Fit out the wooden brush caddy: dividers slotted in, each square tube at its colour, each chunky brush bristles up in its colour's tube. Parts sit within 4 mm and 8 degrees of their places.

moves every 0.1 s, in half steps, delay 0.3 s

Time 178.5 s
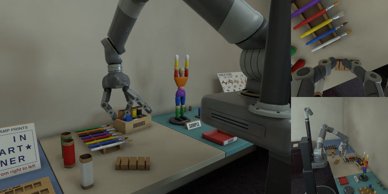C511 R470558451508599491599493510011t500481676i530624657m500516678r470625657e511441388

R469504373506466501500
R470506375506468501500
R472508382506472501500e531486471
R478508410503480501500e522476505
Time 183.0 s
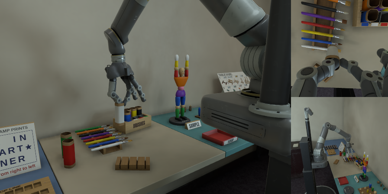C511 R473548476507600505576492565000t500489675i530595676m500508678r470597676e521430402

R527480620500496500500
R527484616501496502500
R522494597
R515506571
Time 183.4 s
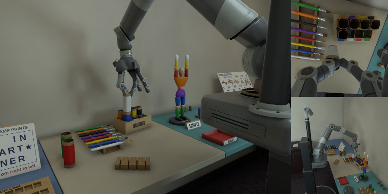C511 R479543500507600505574491567000t500489675i530595676m500508678r470597676e519433418

R507508541
R502504515502498499500
hold
hold
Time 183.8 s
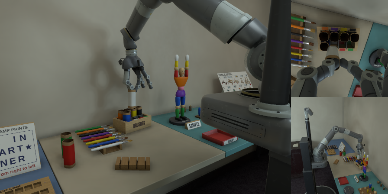C511 R483542521506600505572492569000t500489675i530595676m500508678r470597676e519440433

hold
R499518498
R498536497503500501500
R499546498
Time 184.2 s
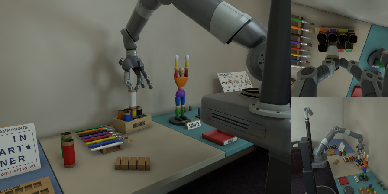C511 R484542523507600506572491569000t500489675i530595676m500508678r470597676e518441435

R499546498
R500542500
R500540500
R500532500
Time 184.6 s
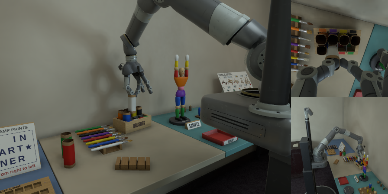C511 R483550523507600507572490569000t500489675i530595676m500508678r470597676e517443435

R500524500
R503514501
hold
R500498500
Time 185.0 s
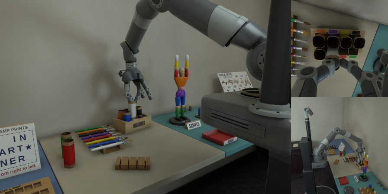C511 R483558523507600507572490569000t500489675i530595676m500508678r470597676e515447436

hold
hold
hold
R501522502
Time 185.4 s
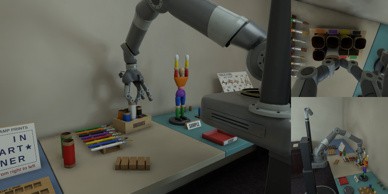C511 R483560523506600507572491569000t500489675i530595676m500508678r470597676e514447437

R500546500
R500556500
R500550500
R500528500500500500500
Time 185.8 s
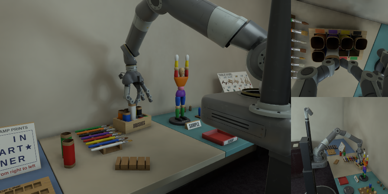C511 R483561523506600507572490569000t500489675i530595676m500508678r470597676e514448437

hold
hold
hold
R500500500t500509496i500499501m500485493
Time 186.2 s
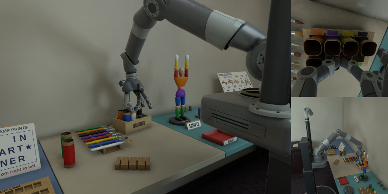C511 R483571523507600507572490569000t500489675i530595676m500509678r470597676e512453440

Rt500503499i500500501m500495498
Rt500499500i500500499m500501500
Rt500498500i500500499m500502500
Rt500497500m500503500
Rt500496500i500501500m500504500
Rt500493500i500515493m500505500r500513492
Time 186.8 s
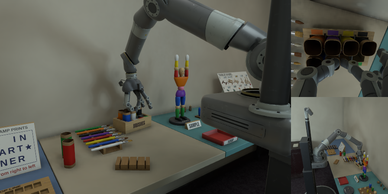C511 R483571523507600507572490569000t500489676i530595676m500510678r470597676e512453439

Rt500493500i500517491r500517490
Rt500494500i500520488r500516490
Rt500495500i500515490r500515489
R499498498t500495501i500511491r500511491
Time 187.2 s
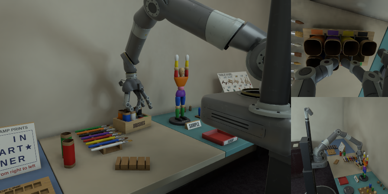C511 R483571523507600507572491569006t500485675i530599674m500514678r470599674e512453440

R499484498i500506494r500509493
R497466495i500504496
R490458480500498500500t500499501
R477462460500494500500t500502500e497476462
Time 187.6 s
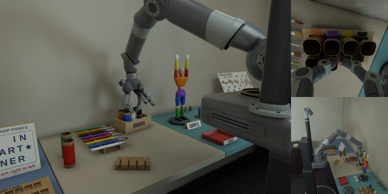C511 R483571523507600507572491569012t500481675i530620661m500516678r470620661e512453440

R459470432500488500500t500503500
R446478404499484498500t500503500
R439484394499482498500
R438488392500480500500
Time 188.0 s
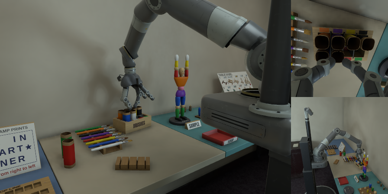C511 R481563519506600507570491571015t500478676i530624657m500516678r470625657e513448434

R437494391500478500500
R436494389499476498500
R437496391497476499500
R437498391498476501500
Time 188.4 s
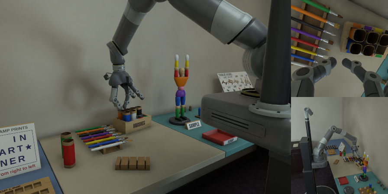C511 R468559496505600508560491580012t500481676i530624657m500516678r470625657e512442419

R438500392500476500500
R436502389500476500500
R437504391498478501500
R438504392498480501500
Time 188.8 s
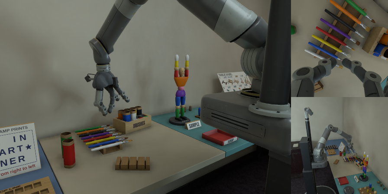C511 R454558472504600508544491589012t500481676i530624657m500516678r470624657e512439406

R439504397500482500500e488520451
R442508402500484500500e485524455
R457512421498488501500e488522470
R473510451498492501500
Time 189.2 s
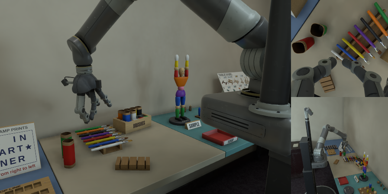C511 R440559447502600509528491596012t500481676i530624657m500516678r470624657e510441395

R488506477
hold
hold
hold
